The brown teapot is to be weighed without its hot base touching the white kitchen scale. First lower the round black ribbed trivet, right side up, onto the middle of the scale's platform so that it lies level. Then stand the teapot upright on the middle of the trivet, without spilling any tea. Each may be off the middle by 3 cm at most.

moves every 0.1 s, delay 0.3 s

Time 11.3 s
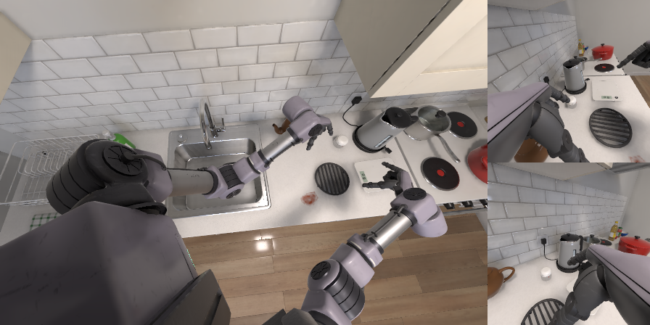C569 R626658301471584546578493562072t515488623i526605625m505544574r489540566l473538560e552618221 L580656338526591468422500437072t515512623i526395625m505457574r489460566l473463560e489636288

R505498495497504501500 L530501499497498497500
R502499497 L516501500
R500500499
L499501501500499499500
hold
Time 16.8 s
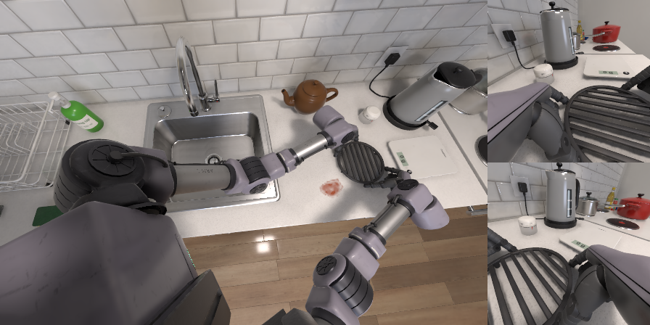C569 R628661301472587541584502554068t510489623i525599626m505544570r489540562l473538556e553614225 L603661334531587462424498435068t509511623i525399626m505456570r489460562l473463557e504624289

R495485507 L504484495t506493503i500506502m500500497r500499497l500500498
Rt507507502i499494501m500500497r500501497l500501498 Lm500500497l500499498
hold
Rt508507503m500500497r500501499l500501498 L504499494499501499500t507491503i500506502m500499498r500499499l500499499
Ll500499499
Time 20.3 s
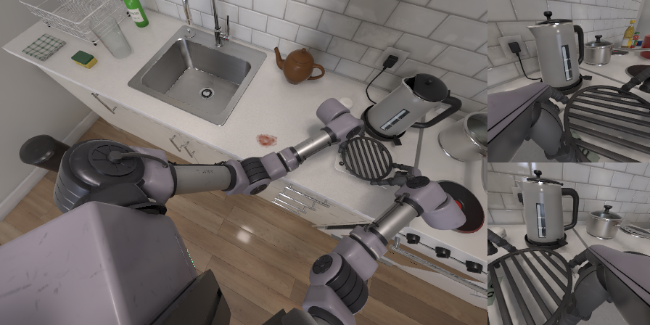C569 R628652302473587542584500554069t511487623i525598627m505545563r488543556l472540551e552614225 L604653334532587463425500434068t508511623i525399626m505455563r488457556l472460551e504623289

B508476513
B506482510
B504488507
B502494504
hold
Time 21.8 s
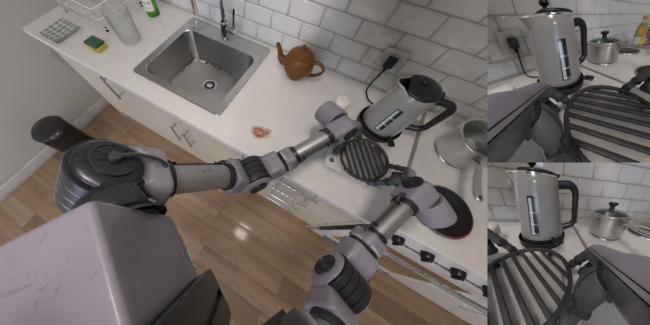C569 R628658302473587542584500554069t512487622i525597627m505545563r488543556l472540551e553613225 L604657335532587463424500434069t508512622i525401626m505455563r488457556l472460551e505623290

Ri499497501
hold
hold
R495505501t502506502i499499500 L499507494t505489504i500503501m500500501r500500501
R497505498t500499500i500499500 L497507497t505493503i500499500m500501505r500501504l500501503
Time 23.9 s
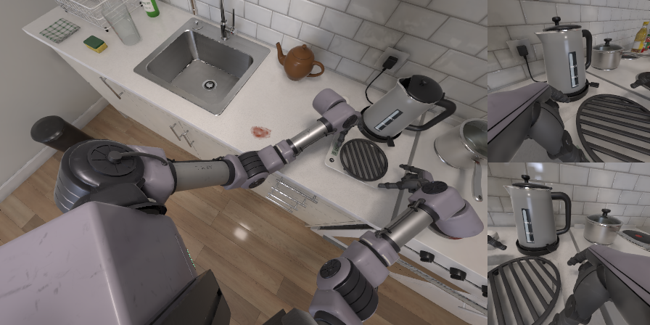C569 R632649298472586542584500554072t515487623i526604625m505544574r489540566l473538559e555613223 L600649340532587462424500435072t515512623i526395625m505456575r489460566l473463559e503623293

Lm500443532r495436543l490449543
Lm500462511r495442520l487437523
Lm500480500r498474502l491457502
Lr499489499l496480494
hold
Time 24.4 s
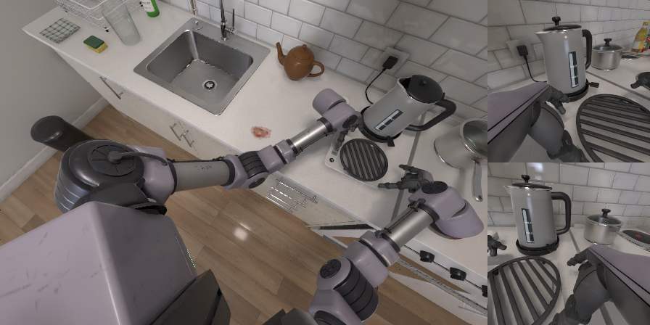C569 R632649298472586542584500554071t515487623i526604625m505544574r489540566l473538559e555613223 L600649340532587462424500435096t515512623i526395625m505402626r485404623l465418610e503623293

Ll499496498
R499496500t500509502i500497501 L500496500t500493502i500502501m500503500r500502499l501502501
R498483499t500512502i499494501 L499485499502500501500t500489502i499506501m500507500r501507499l501506503
R497471500500499499500t500514501i499491500 L498473497504501503500t500487501i499509501m500510500r501509500l502508504
R496464500499498499500t500511500i499490499 L498465496505502504500t500489500i499509500m500510500r501510500l502507503
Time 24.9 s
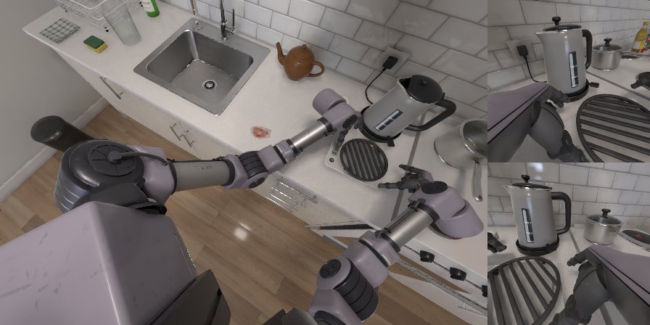C569 R632648298472586542584501554069t515489623i526603625m505544574r489540566l473538559e555613223 L600648340532587462424500435096t515511623i526396625m505394625r484394622l461399604e503623293

R494461499499497500500t500504500i499491499 L498461495506503505500t500496499i499509499m500510500r501510500l502507503
R492461499499497500500t500503500i500497500 L496462494508503507500t500498500i500503500m500505500r500505500l501503501
R491463499499497499500i500497500 L495464493509503508500t500498500i500504500m500505500r500504500l501503501
R491470499498497499500 L495471494508503507500t500494500i500502500m500501500
R493478500499497500500 L497478496506503505500t499500500i500499500r500501500
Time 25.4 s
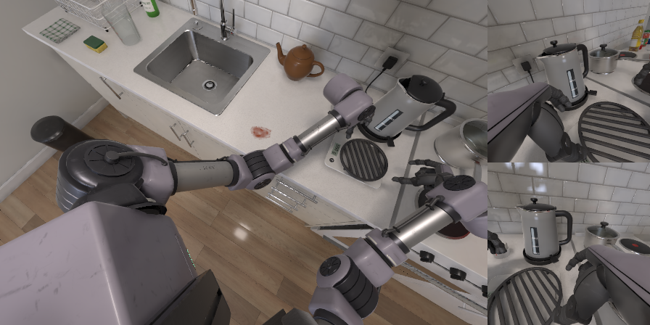C569 R629629297472587540582500557047t515504624i524589625m505544574r489540566l473538559e555611225 L598630338524593471422500437073t515497624i524409625m505409625r485409622l463410609e509618291

R497489500 L498489498503502503500t499500500i500501500m500501500r500501500
Lt500501500
L500500499
L501500500500500500500
R500500500 B500502502
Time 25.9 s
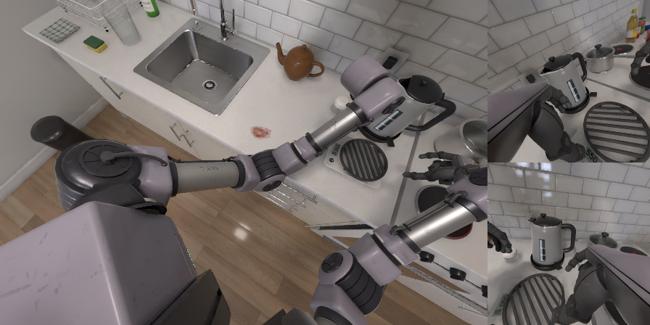C569 R626619297472588538580500560045t515506624i524587625m505544574r489540566l473538559e555608227 L596621336515597479420500440068t515495624i524411625m505411625r485411622l464414610e513613289

L500500500 B498508512
B494519528
R497501503500500500500 B490530545
B487538557
B485542563
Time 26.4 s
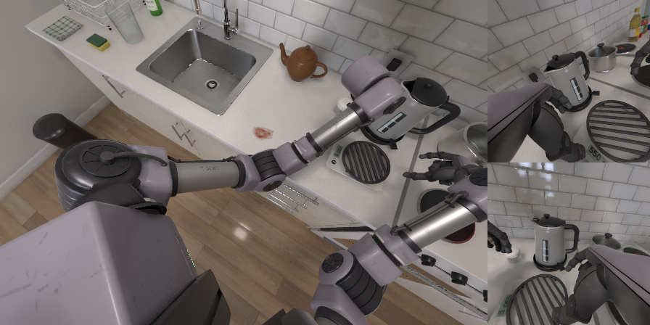C569 R626619296472588538580500560045t515506624i524587625m505544574r489540566l473538559e556609224 L597621336515597479420500440068t515494624i524412625m505412625r485411622l464414610e515613287

B485542564
R500500499 B486539559
B489532548
B492523534
B497510516
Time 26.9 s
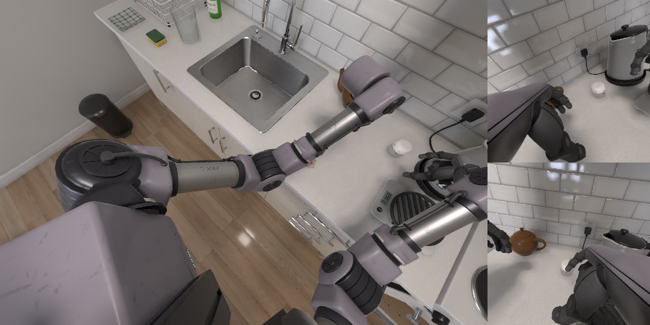C569 R626620297471588538580500560045t515506624i524587625m505544574r489540566l473538559e555608227 L596621336515597479420500440068t515494624i524412625m505412625r485411622l464414610e513613289

B504502504
B515502501
B528506503
B539509505
B548511507
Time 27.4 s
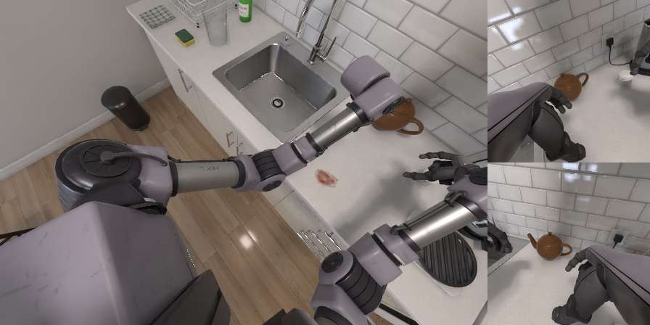C569 R626620296472588537580500560045t515506624i524587625m505544574r489540566l473538559e555608228 L597621335515596478420499440068t515494624i524412625m505412625r485411622l464414610e513613290

B555513508
B559515509
B559515509
B557514508
B552512507
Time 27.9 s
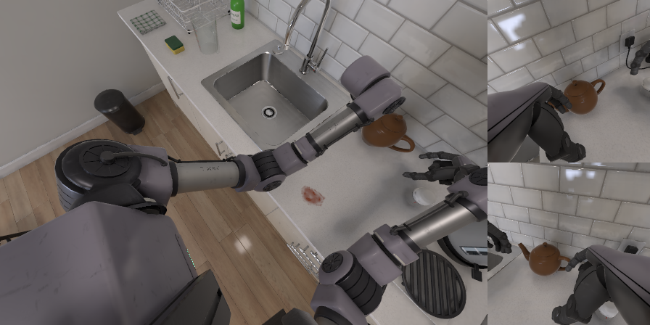C569 R626619297472588538580500560045t515506624i524587625m505544574r489540566l473538559e555609227 L597621336515597479420500440068t515494624i524412625m505412625r485411622l464414610e513613289

B543510506
B533507505
B519504503
B508502501
hold
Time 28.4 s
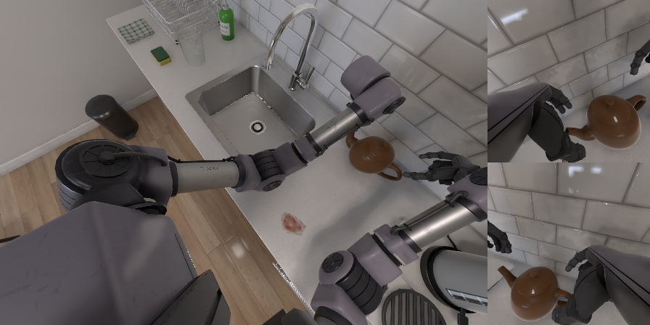C569 R626619297472588538580500560045t515506624i524587625m505544574r489540566l473538559e555609227 L597620336515597479420500440068t515494624i524412625m505412625r485411622l464414610e513613289

hold
hold
hold
hold
hold
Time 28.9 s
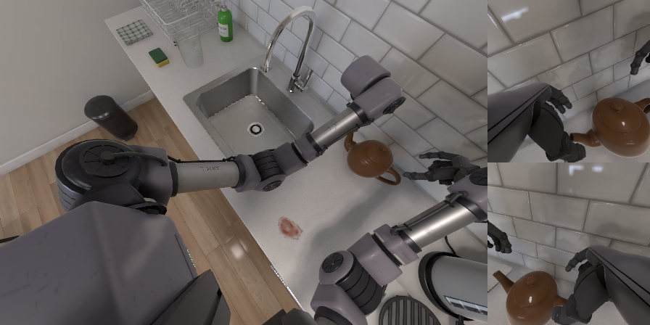C569 R626620297472588538580500560045t515506624i524587625m505544574r489540566l473538559e555608227 L597621336515597479420500440068t515494624i524412625m505412625r485411622l464414610e513613289

R503510500t500501500i500497500 L502510499500499500500t500499500i500501500m500502500r500502500l500499499
R506521500500499500500t500505500i499494500 L504521499t500495500i500505500m500505500r500505500l501503499
R506531499t500508500i499491500 L504531498500499500500m500505500
R505538500500499500500t500510500i499494500 L503538499t500495500i500505500m500505500r500505500l500501499
R502541500i500495500 L502541500t500496500i500505500m500505500r500505500l501502500
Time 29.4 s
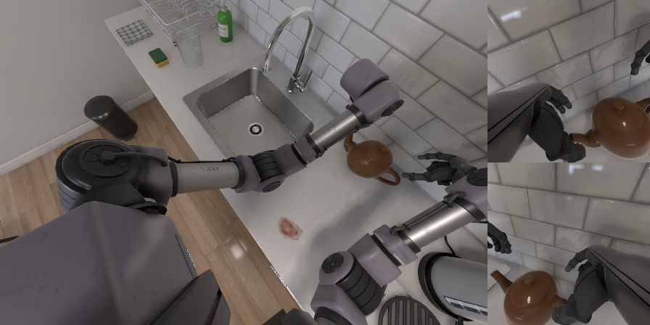C569 R627624297471588537580500561042t515507624i524584625m505544574r489540566l473538559e555609226 L598625336515597479420500440064t515493624i524413625m505414625r486414622l464415610e512614288

R500538500t500501500i500497500 L500539501t499500500i500501500m500501500l501503500
R500530500t500501500 L500530500t500489499i500505500m500503500
R500519500i500497500 L500518500t500499500i500501500m500501500l500501500
R501508500t501513498i499486498m500500498r500500498l500500499 L500508500t501496500i500503500m500502500
Rt500501500i500500501m500499500r500500501l500500501 Lt500503500i500499500m500501500
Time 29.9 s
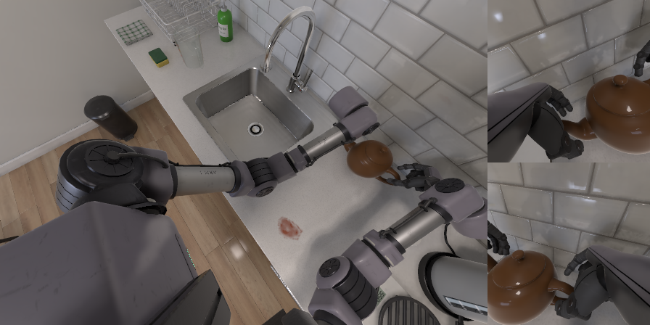C569 R628644297470588537579501561030t515515624i523576625m505544574r489540566l473538559e555613223 L598645336515597479421499439052t515486624i524420625m505419625r486420622l465420609e508620286

Ri501504500m500500501r500500501l500500501 Lm500499500
Ri501507501m500500501 Li500499500m500499500
Rt500501500i500497500 Lt500498500i500502500m500502500r500502500l500501500
Rt500505500 Lt500495500i500505500m500505500r500505500l501504500
Rt500506500i500495500 Lm500505500
